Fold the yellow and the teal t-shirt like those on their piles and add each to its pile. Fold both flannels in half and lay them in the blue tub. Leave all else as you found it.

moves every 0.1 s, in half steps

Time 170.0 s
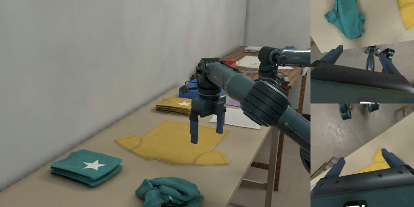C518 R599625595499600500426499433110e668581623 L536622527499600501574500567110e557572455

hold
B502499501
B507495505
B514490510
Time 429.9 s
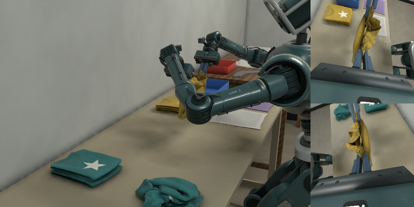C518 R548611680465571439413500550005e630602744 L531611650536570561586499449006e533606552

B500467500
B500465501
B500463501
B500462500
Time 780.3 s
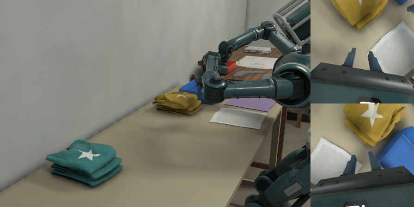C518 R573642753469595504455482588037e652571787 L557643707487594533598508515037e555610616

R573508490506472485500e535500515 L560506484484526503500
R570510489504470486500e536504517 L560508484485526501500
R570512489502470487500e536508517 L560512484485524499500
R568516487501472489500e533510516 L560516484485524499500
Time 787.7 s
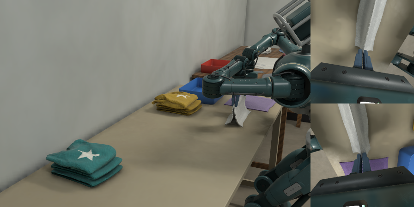C518 R614649746491600499409492541004e671581798 L593649698494600508591508459004e556609631

R484420516503502509500 L481420513505502509500
R481426519503502509500 L475424515503502509500e502436499
R475434526505502509500 L471434521503502509500e506428498
R468446530505502509500 L464446525503500509500e507446502
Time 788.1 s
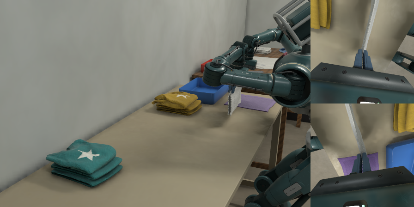C518 R610634750484599501410485542004e676577797 L588634702488599512589515458004e556597632

R459454535504502507500 L456454532503500508500
R453460542504500507500 L450460538503502508500
R448464545504500507500e489488493 L445466542503502509500
R446472546504502507500 L443470545503500509500
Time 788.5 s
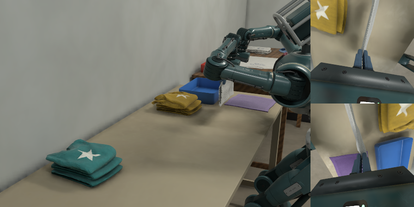C518 R600625758480598503411480542004e675575796 L577625710484598514588521458004e558591635

R445480544504502507500 L443478543503500508500
R449486543504502507500 L448486539502500506500
R469492527 L466494524
R489498510 L486498509501500504500
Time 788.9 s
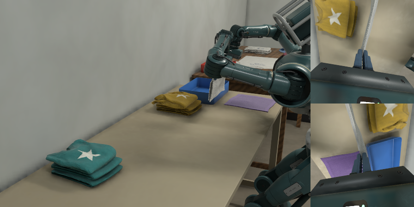C518 R592623764477597504412477542004e672575795 L569623717482597515588523458004e559590639

hold
hold
hold
hold
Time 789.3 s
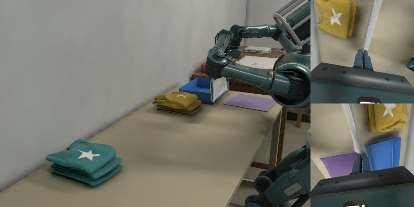C518 R592623764477597505412477542004e671575795 L569622717481597515587524458004e559590639

hold
hold
hold
hold
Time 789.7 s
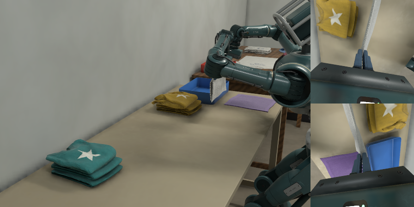C518 R592623764477597505412477542004e671575795 L569622717481597515587524458004e559590639

hold
hold
hold
hold
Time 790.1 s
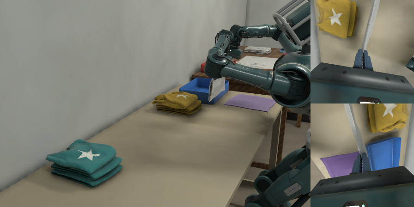C518 R592623764477597505412477542004e671575795 L569622717481597515587524458004e559590639

hold
hold
hold
hold
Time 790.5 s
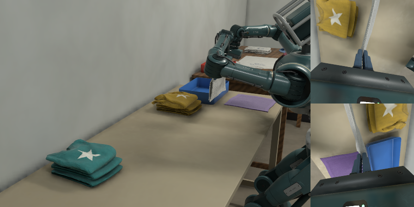C518 R592623764477597505412477542004e671575795 L569622717481597515587524458004e559590639

hold
hold
hold
hold
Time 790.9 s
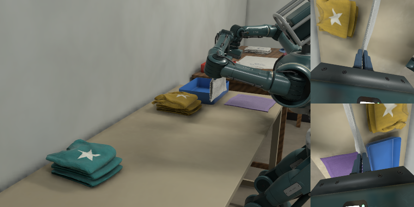C518 R592623764477597505412477542004e671575795 L569622717481597515587524458004e559590639

hold
hold
hold
hold
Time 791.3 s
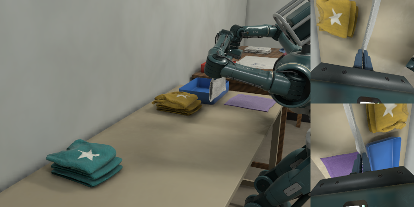C518 R592623764477597505412477542004e671575795 L569622717481597515587524458004e559590639

hold
hold
hold
hold
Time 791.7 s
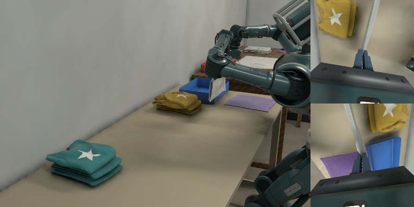C518 R592623764477597505412477542004e671575795 L569622717481597515587524458004e559590639

hold
hold
hold
hold
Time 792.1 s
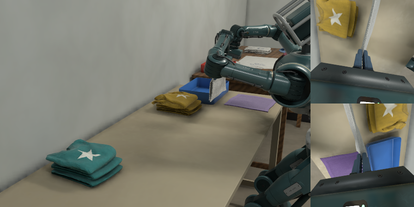C518 R592623764477597505412477542004e671575795 L569622717481597515587524458004e559590639

hold
hold
hold
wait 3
B500498500
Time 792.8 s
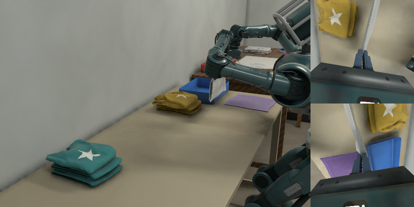C518 R592623764477597505412477542004e671575795 L569622717481597516587524458004e559590639

B500494500
B500490500
B500485500
B499481500
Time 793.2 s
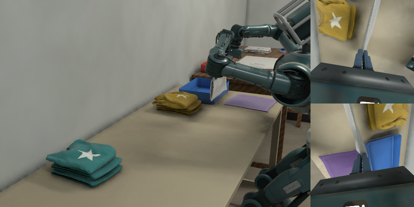C518 R594623769477597505412477542004e673575799 L571623721481597516587524458004e561590642

B499477500
B499473499
B500470499
B500468500
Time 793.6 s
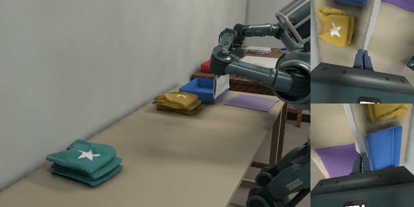C518 R599623780477597505413477543004e679575808 L576623732481597516587524458004e566590652

B499465500
B499464500
B499462499
B499462499
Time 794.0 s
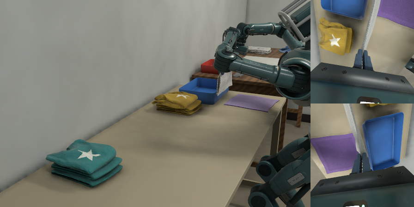C518 R607623794477597505413477543004e686575822 L584623746481597516587524458004e573590666

B499462500
B500463500
B500463500
B499465499
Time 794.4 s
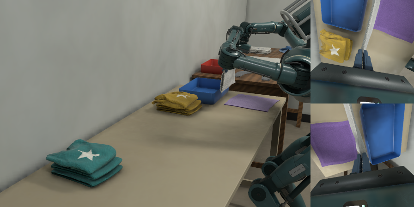C518 R614623808477597505413477543004e693575837 L591623760481597515587524458004e580590681

B499467500
B499469500
B500472500
B500476499
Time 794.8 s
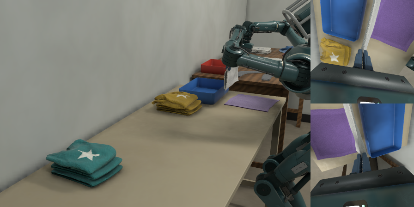C518 R620623820476597505413477543004e699575849 L597623772481597515587524457004e586590693

B500480500
B499483500
B499487500
B500492500
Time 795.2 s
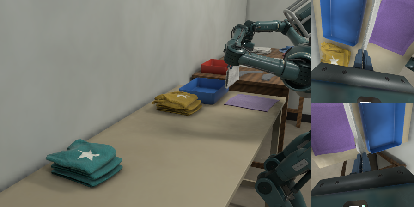C518 R623623826476597505413477543004e703575855 L600623778481597515587524457004e590590700

hold
R498500501
hold
hold
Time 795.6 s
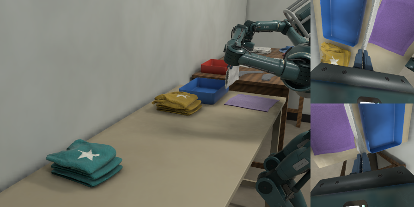C518 R623623826477597505413477543004e703575856 L600623778481597516587524458004e590590700

hold
hold
R500500500500500500500 L500500500500500500500
hold
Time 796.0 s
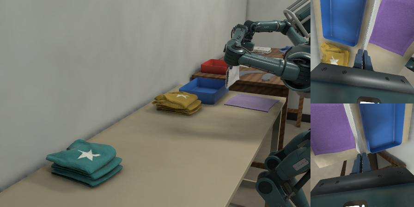C518 R623623826477597505413477543004e703575856 L600623778481597516587524458004e590590700

hold
hold
hold
hold
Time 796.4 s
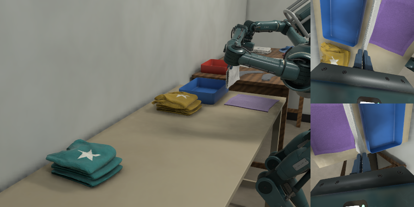C518 R623623826477597505413477543004e703575856 L600623778481597516587524458004e590590700

hold
hold
hold
hold
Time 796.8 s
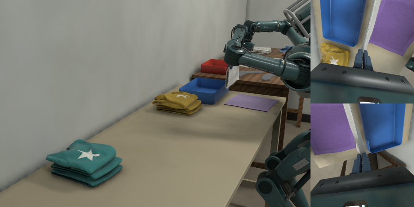C518 R623623826477597505413477543004e703575856 L600623778481597516587524458004e590590700

hold
hold
hold
hold
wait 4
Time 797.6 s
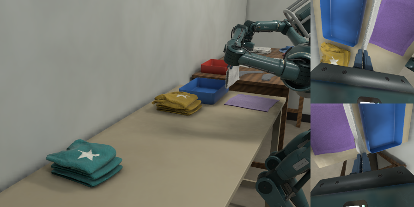C518 R623623826477597505413477543004e703575856 L600623778481597516587524458004e590590700

R486498507501500502500 L486498507501500502500
R471496514 L471498514
R462498519503500503500 L462498519501500504500
R460498520 L461498522
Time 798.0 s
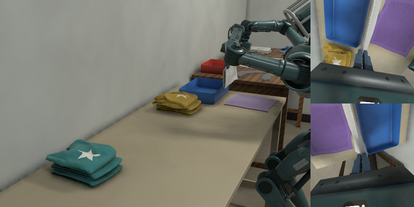C518 R618622828476597505413476542004e700574855 L595622781480597516587525458004e590590702

R461496522502500506500 L461496522501500504500
R457496521502500506500 L459498523501500504500
R455498522502500506500 L457498523502500506500
R455498522504500505500 L455498524504500505500
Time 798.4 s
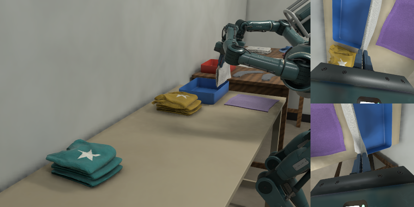C518 R609622833473596506413473542004e694575854 L586622785478596516587527458004e591590705

R455498524e473496490 L456498526504500505500
R453498524502500506500e473496488 L454500526502500506500
R452500525502500506500 L452500527502500506500
R450500526504500505500 L452500527
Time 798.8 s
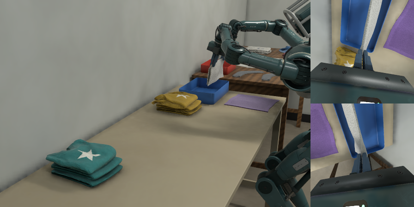C518 R599622838471595508414470542004e688575852 L576622791475595518586530458004e592590709

R447498525504500505500 L450500528504500505500
R448502526502500506500 L450502528504500505500
R447508529503500508500 L447508529502500506500
R445516530 L443516532502500506500e517500530
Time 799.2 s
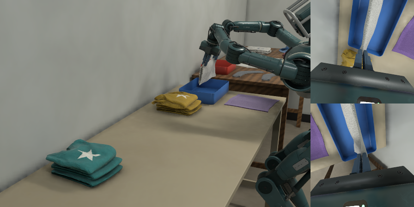C518 R588622844468594510415467541004e680577849 L565622797473594519585533459004e595591715

R442522528504500505500 L443524532504500507500
R444528528504500507500 L447528529504500507500
R453532524503500508500 L454534526503500508500
R463538521503500508500 L463536521
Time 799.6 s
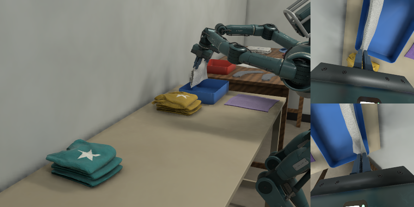C518 R577628850465593511416463540004e671581845 L554628803469593521583537459004e598593723

R475544513 L475544515504500505500
R482550508501500504500 L482552508
R489554504501500504500 L489556504
R498558501 L496556501501500502500
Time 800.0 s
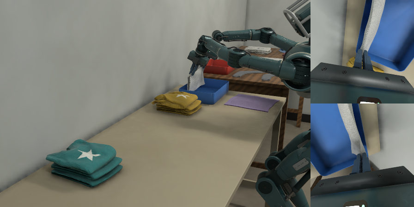C518 R572639852462592512417460540004e668587845 L549639805467592522583539460004e599599725

R513554495e510510511 L513554495
R527548486500500500500 L527548486
R537544483499500498500 L536544481499500498500
R538542483497500497500 L538542481499500496500e482516472
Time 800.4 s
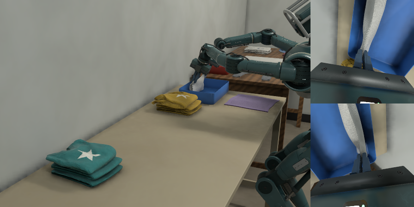C518 R577650850462592513417461540004e672589849 L554650802467592522583539460004e595605719

R537540483496500495500 L537540483498500494500e486512477
R537538483497500492500 L537536483497500492500
R537536483497500492500 L536534481496500493500
R537534483496500493500 L536532481496500495500
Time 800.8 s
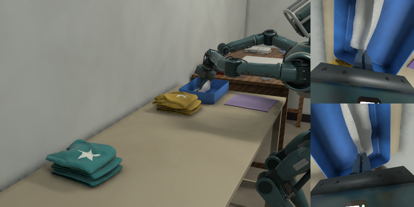C518 R585658846467594511415465540004e675590851 L562658799471594520584535459004e592608714

R535532484496500493500 L534532482496500493500
R535532484497500491500 L532532483495500491500
R533530485497500491500 L531530485495500491500
R531528485495500491500 L531528485497500491500
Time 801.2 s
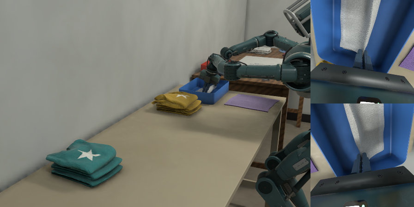C518 R592665843472596508414471541004e678592853 L569665795476596517586529458004e591612712

R529526486495500491500 L529526486496500489500
R525524487495500491500 L525524487495500491500
R514514493 L516516492496500495500
R506506498499500496500
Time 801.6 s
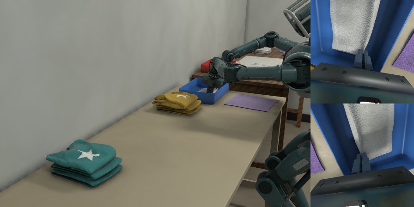C518 R597670840477597505412477542004e679593854 L574670793481597515587523457004e591615710

L500500500499500498500
hold
hold
R500500500500500500522 L502500499500500500522
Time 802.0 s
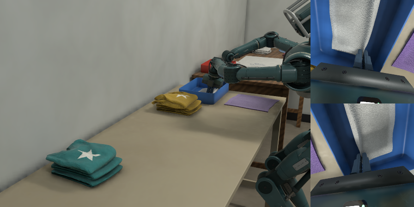C518 R597670840478597505412478542004e679593854 L574670793482597514588523457004e591615710

hold
L500500500
hold
hold
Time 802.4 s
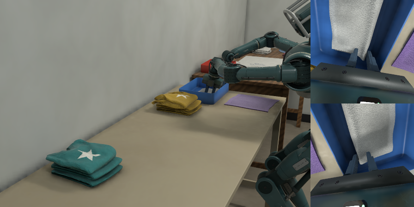C518 R597670840478597505412478542026e679593854 L574670793482597514588523458026e591615710

hold
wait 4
R501496497 L502496499
R511484494499500496500 L511482494499500496500
R520466489498500494500 L518466490497500492500
